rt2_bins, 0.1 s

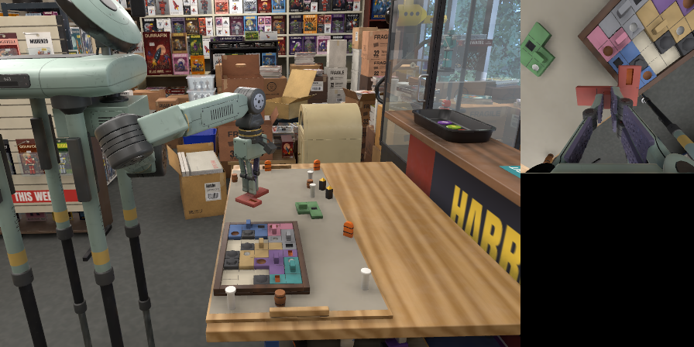R 542 -74 131, 1 1 -100, -67 -74 -1, 11. Base. Camera 565 -1132 550, 0 94 -34, 100 -1 -2

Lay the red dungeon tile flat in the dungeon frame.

0 126 108 121 128 128 93 254 128 128 128
